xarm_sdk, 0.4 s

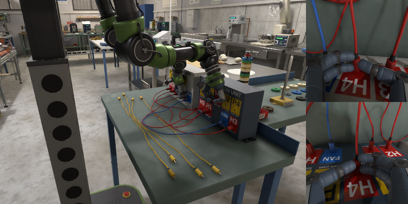R 519 -147 923, 17 16 -97, -12 98 14, 4, tips 0 -11 128, 12 10 131, -12 11 132. L 522 146 842, 14 -16 -98, 12 98 -14, 4, tips 0 10 126, 12 -11 130, -12 -11 131. Base. Camera -60 -850 1280, 35 86 -37, 92 -38 -1
right.set_servo_cartesian([519.3, -147.5, 923.0, 171.8, 10.8, -174.8])
right.set_gripper_position(29)
right.move_thumb(0.0, -10.5, 128.0)
right.move_index(11.5, 10.4, 130.6)
right.move_middle(-11.5, 11.3, 131.7)
left.set_servo_cartesian([522.0, 145.9, 842.3, -171.7, 9.0, 174.1])
left.set_gripper_position(25)
left.move_thumb(0.0, 9.7, 125.7)
left.move_index(11.5, -11.3, 130.3)
left.move_middle(-11.5, -10.9, 131.0)
base.move(0.0, 0.0, 0.0)

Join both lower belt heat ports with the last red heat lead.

right.set_servo_cartesian([520.3, -147.3, 922.2, 171.8, 11.1, -174.8])
right.set_gripper_position(67)
right.move_thumb(0.0, -13.9, 128.2)
right.move_index(11.5, 13.5, 130.8)
right.move_middle(-11.5, 14.5, 131.8)
left.set_servo_cartesian([524.8, 145.4, 842.7, -171.7, 9.0, 174.0])
left.set_gripper_position(0)
left.move_thumb(0.0, -7.3, 112.8)
left.move_index(11.5, 5.7, 119.3)
left.move_middle(-11.5, 7.0, 118.8)
base.move(0.1, -0.1, 0.0)
